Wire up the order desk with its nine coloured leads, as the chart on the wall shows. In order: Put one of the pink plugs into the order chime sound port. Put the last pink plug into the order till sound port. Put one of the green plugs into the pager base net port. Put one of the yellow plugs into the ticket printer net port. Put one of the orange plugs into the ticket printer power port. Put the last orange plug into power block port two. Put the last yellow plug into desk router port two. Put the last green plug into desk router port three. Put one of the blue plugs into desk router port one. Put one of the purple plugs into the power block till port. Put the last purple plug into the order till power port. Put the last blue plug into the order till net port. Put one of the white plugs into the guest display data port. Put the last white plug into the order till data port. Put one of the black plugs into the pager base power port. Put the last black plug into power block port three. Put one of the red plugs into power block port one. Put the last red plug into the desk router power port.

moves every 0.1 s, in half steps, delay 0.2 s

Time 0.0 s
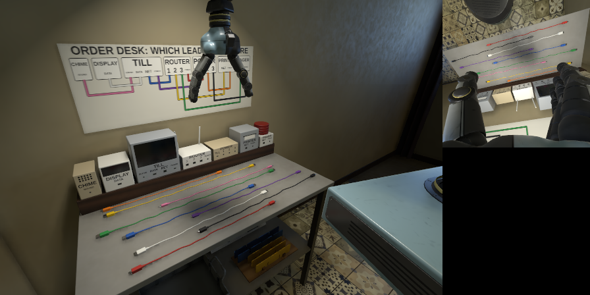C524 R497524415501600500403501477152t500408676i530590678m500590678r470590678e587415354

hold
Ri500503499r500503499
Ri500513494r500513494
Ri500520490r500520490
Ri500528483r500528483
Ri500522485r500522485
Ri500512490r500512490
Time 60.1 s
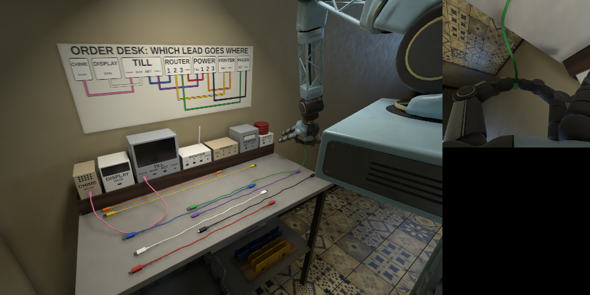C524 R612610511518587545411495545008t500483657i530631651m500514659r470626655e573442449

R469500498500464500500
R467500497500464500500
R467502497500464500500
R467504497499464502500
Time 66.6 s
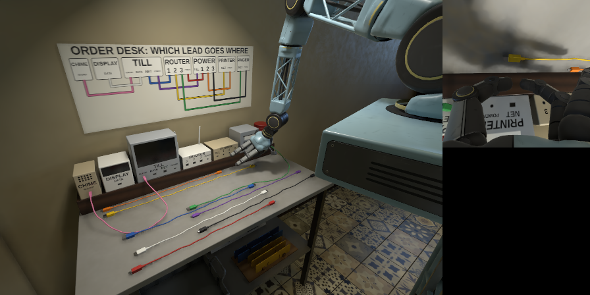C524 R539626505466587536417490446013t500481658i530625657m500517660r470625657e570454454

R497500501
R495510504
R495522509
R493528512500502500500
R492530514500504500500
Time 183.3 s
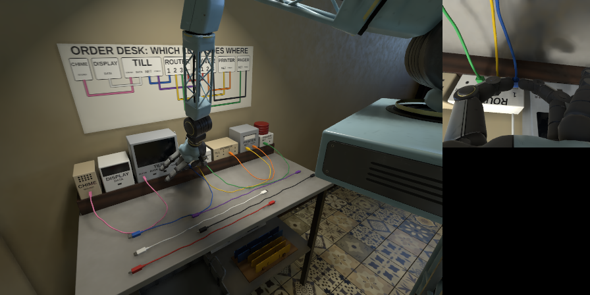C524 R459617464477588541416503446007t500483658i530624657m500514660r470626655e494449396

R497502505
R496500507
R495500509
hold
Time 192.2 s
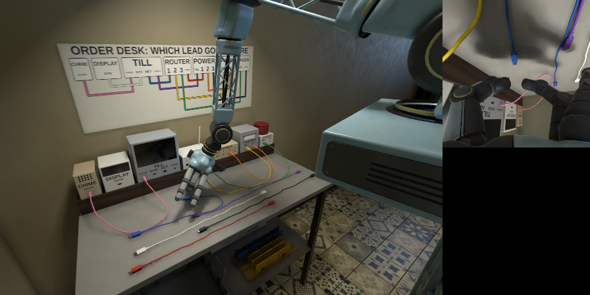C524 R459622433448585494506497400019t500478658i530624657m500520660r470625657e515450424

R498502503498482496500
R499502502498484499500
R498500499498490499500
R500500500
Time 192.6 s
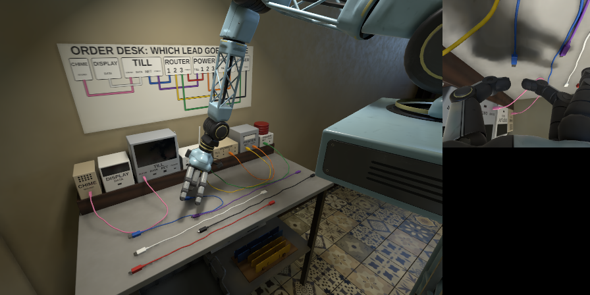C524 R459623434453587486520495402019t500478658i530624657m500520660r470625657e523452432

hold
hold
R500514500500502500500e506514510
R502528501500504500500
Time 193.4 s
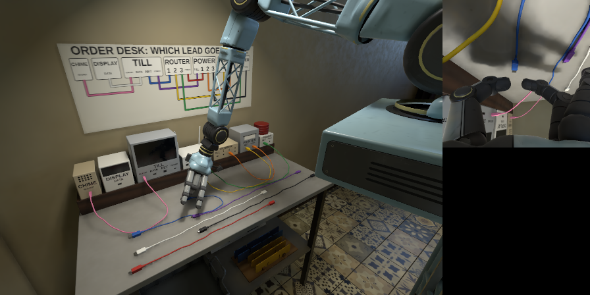C524 R459629435454587485520494402019t500478658i530624657m500520660r470625657e523457434

R502536501
R500528500
R500520500
R499514502i500499501
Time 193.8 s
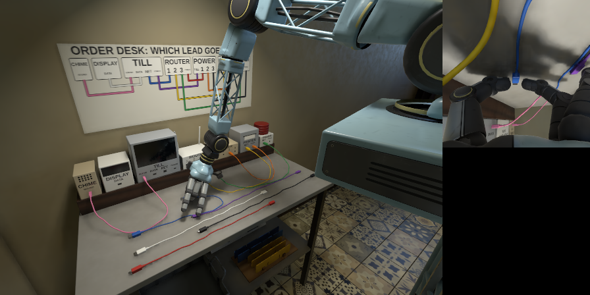C524 R459637435454587486518494402019t500478658i530624657m500520660r470625657e522465436

Ri500497503
hold
Ri500494506
Ri500492507
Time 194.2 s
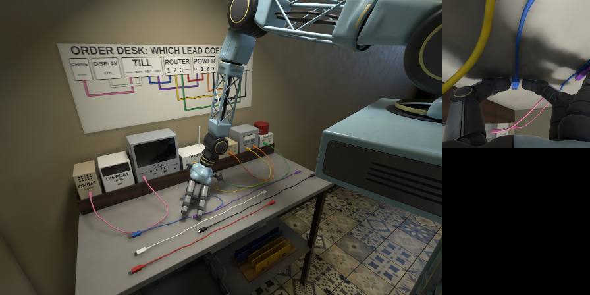C524 R459639435454587485518493402019t500478658i530630652m500520660r470625657e521468436

Ri500492508
Ri500492508
R501504503i500491509
Ri500492507
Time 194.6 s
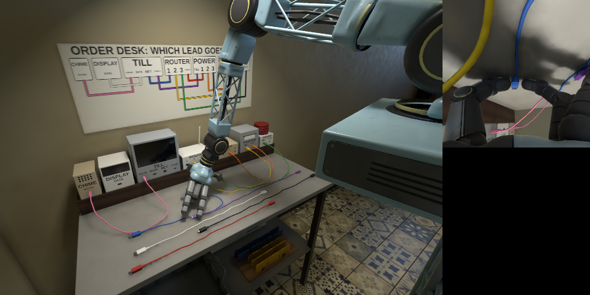C524 R459639435454587485518492402019t500478658i530629653m500520660r470625657e521468437

R498506503503500502500
Ri500491508
Ri500488510
Rt500500501
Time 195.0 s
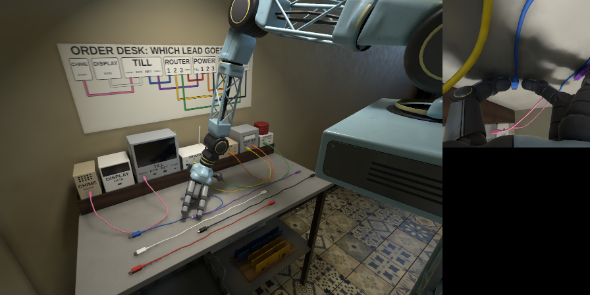C524 R459640434454587484518492402019t500478657i530628653m500520660r470625657e522468437

Rt500501501i500492508m500498500
R499500506505500503500t500504501i500496504m500495500
R498500508509500505500i500497503
R498500508t500504500m500495500
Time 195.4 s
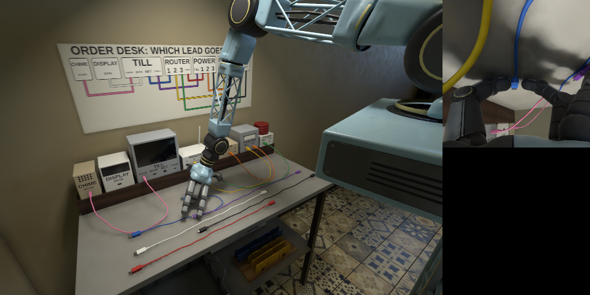C524 R459640434454587484518492402018t500478657i530628654m500519660r470625657e522468437

Rt500504500m500495500
Rt500502498i500494506m500495497r500498501
Rt500508494i500493507m500485490r500495504
Rt500514490m500476483r500493506
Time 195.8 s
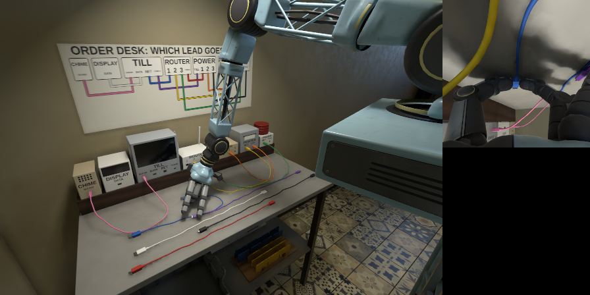C524 R459639435453587486518494402010t500482659i530630651m500515661r470625657e521468436

Rt500516490i500491509m500475483r500492506
Rt500517490i500491509m500474484r500492506
Rr500492506
Ri500490509r500492505
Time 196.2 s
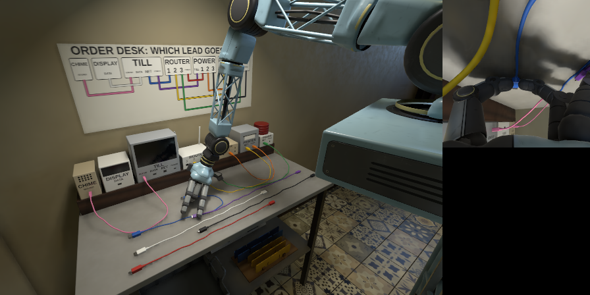C524 R459639435453587486518494402008t500483657i530630652m500514659r470617663e521468436

Ri500490509r500492505
Ri500489510m500474482r500492505
Ri500488511r500492505
Rr500492505
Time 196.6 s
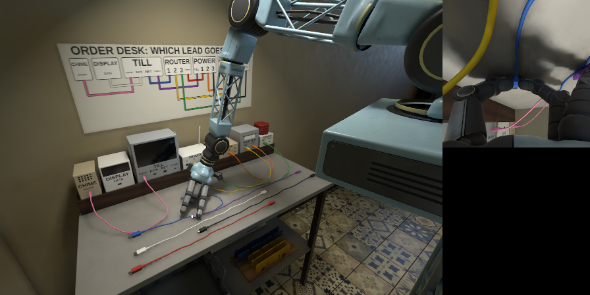C524 R459639435453587485518493402008t500483658i530627654m500514660r470607669e522468437

Rr500492504
hold
hold
Ri500489509r500497501
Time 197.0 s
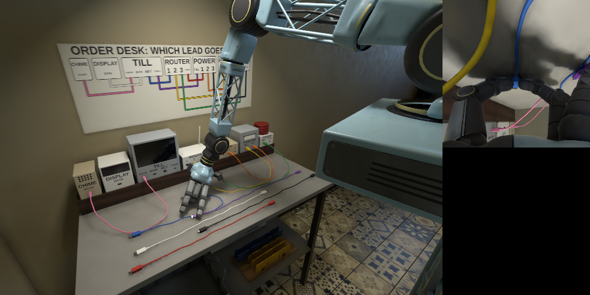C524 R459639435453587485518493402008t500483658i530627655m500514659r470598675e522468437

hold
hold
Ri500488511
Ri500506494r500510495
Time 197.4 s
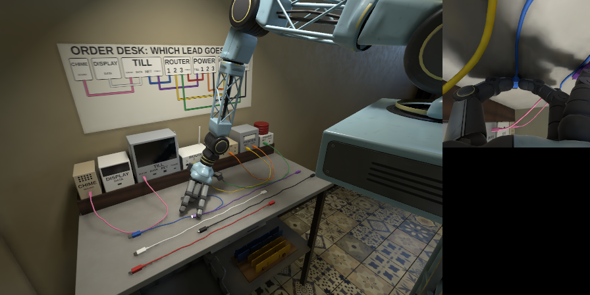C524 R459639435453587485518493402008t500483658i530626656m500514659r470595676e523468437

Rr500517491
Ri500505495r500517491
Ri500499500r500516489
Ri500497503r500515488
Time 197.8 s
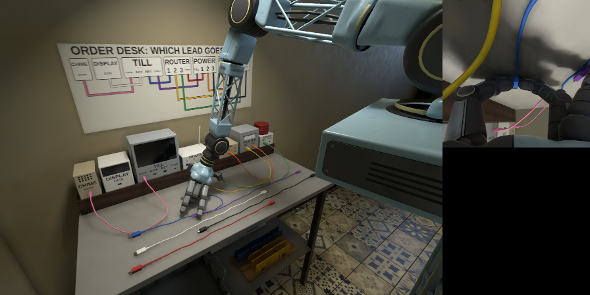C524 R459639436453587486518494402008t500483658i530630651m500514659r470606670e522468437

Ri500495505r500514489
Ri500493507r500508494
Ri500491508r500504497
hold
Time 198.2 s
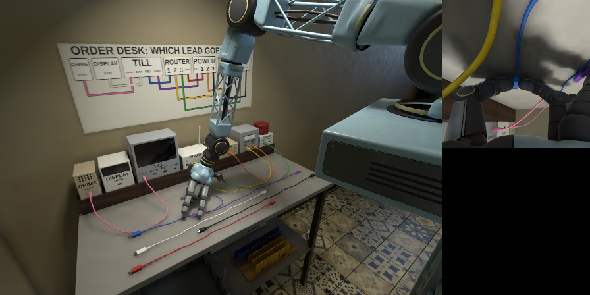C524 R459639436452587487518495402008t500483658i530629652m500514659r470624657e520468436

hold
Ri500498502
R499500502i500497503
R499488502502502501500i500495505
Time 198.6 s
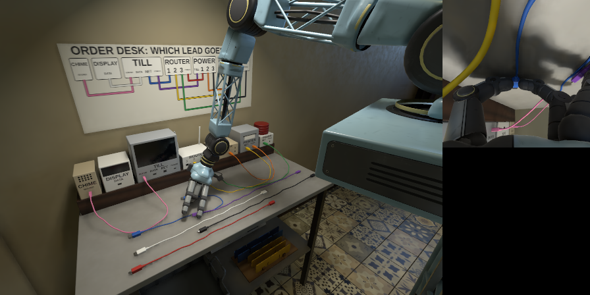C524 R459639435453587487518495402008t500483658i530626655m500514659r470626656e521468436

R500468500502504501500
R500454500502512501500i500497503
R501452498503524499500i500502499e466446451
R502458501503532499500
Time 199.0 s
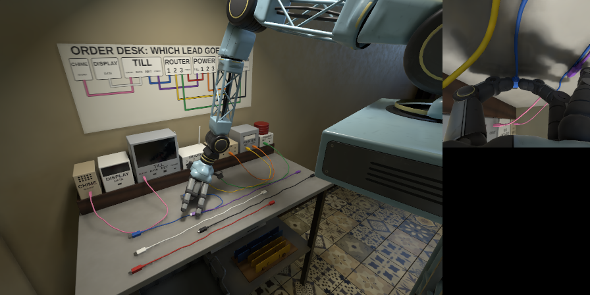C524 R459635436452587488516495401008t500483658i530623659m500514659r470626656e521465435

R502462501504536500500
R505466503504536500500
R505470503505536499500
R507474504504536498500
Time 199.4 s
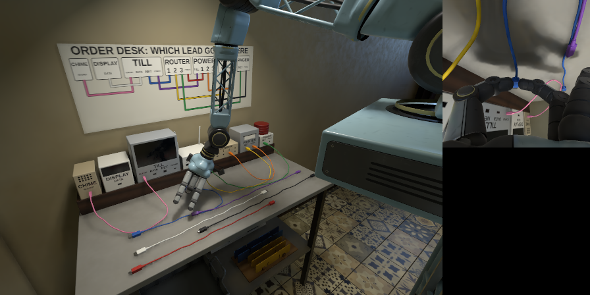C524 R460626436451587501492497400008t500483658i530624658m500514659r470626656e513454424

R509474505504536498500
R509476508503534499500
R509478508503534499500
R512482511504536498500
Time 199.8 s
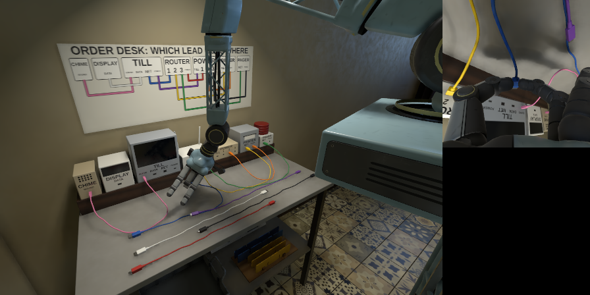C524 R462621437454587516466499406008t500483658i530624658m500514659r470626656e505447410

R515488513504536498500
R515492518504536498500
R516494521502536497500
R511498525502536497500
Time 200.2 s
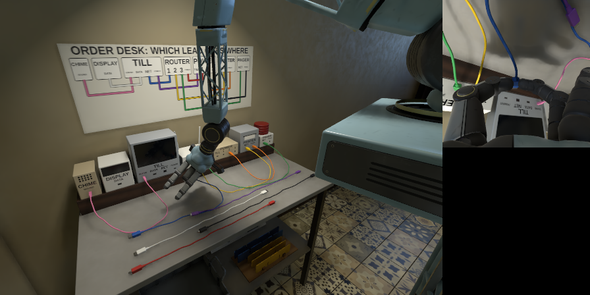C524 R464617441460587528443501418008t500483658i530624658m500514659r470626656e499444400

R505500531502536497500
R499504534502534497500
R494506535502530497500
R489508535502520497500
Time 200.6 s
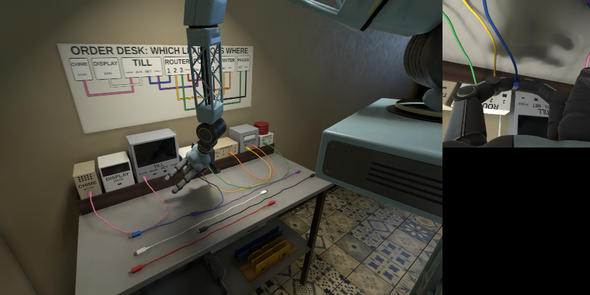C524 R467617447471588538424503435008t500483658i530624658m500514659r470626656e494444391

R483510534501510498500
R487506527
R495504513
hold
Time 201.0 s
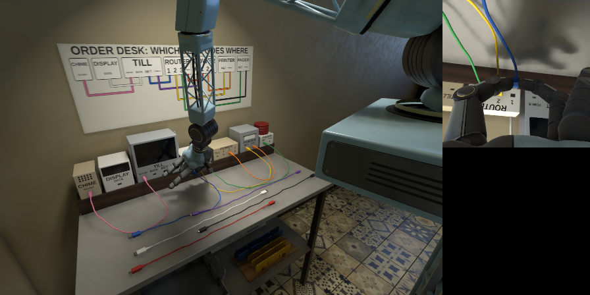C524 R464618454477588542416504446008t500483658i530624658m500514659r470626656e490448387

hold
R499500502
R495496509
R491494516
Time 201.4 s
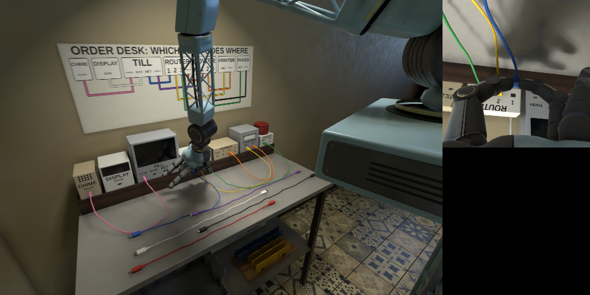C524 R464619455477588542416505445008t500483658i530624658m500514659r470626656e490449388

R486494524
R484496528
R486496524
R489496519
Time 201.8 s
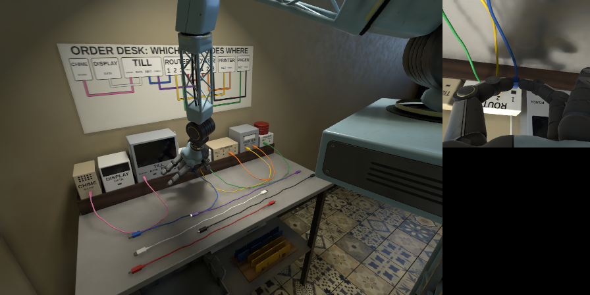C524 R462618459477588542416505446008t500483658i530624658m500514659r470626656e490449389

R493498512
R494500510
R495500509
R495498509
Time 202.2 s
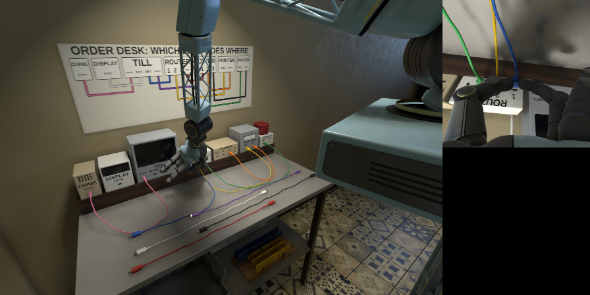C524 R459617463477588542416505445008t500483658i530624658m500514659r470626656e491450391

R496498507
R496498507
hold
hold
